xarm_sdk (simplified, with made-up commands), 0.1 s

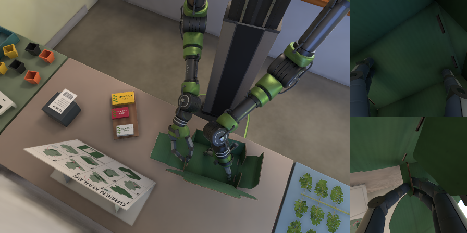R 524 -118 929, 72 46 -52, -38 89 27, 0, tips 0 -6 146, 12 9 147, -12 9 147. L 494 27 876, 0 -1 -100, 59 81 0, 126, tips 0 75 146, 12 -74 147, -12 -74 147. Base. Camera 820 -75 1936, -42 -13 -90, -30 95 1
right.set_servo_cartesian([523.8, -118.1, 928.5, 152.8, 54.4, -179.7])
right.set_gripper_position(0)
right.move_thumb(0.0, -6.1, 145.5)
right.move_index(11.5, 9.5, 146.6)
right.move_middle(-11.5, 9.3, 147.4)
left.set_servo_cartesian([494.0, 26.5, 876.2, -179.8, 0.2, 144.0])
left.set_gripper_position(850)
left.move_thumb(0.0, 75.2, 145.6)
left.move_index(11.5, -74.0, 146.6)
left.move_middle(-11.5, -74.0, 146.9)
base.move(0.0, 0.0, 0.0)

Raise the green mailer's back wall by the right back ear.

right.set_servo_cartesian([517.6, -118.5, 922.2, 153.0, 54.5, -179.4])
right.move_thumb(0.0, 4.9, 140.6)
right.move_index(11.5, 1.8, 143.1)
right.move_middle(-11.5, -2.6, 142.5)
left.set_servo_cartesian([492.2, 29.3, 868.7, -180.1, -0.3, 144.7])
left.set_gripper_position(789)
left.move_thumb(0.0, 74.9, 146.2)
left.move_index(11.5, -67.6, 149.2)
left.move_middle(-11.5, -70.2, 148.6)
base.move(0.0, 0.1, 0.0)
